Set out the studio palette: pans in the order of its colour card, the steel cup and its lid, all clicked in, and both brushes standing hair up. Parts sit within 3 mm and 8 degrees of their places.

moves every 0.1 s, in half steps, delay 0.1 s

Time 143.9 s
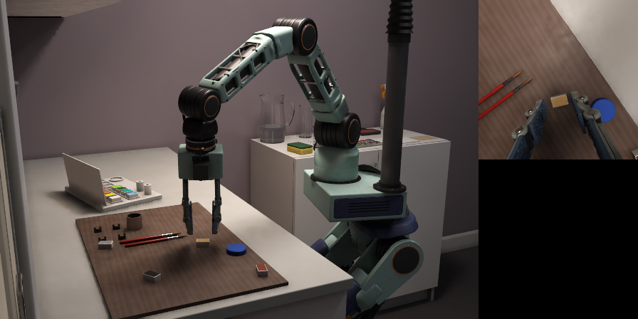C514 R481607526498599514600501506043e535505578

R500530500501500498500
R501522498
R501512498
hold
hold
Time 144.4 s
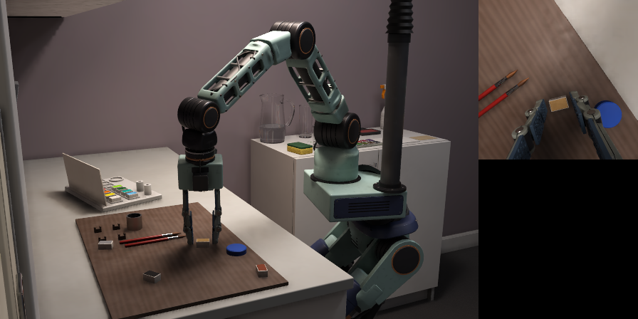C514 R481613526499599514600500506043e534508576

hold
R500500500500500500476
hold
hold
hold
hold
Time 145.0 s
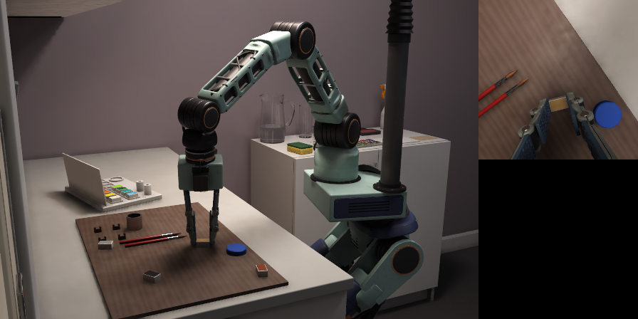C514 R481613526499599514600500506029e534508576

hold
R499488502
R496470505
R486460518500498500500
R473464538498496499500
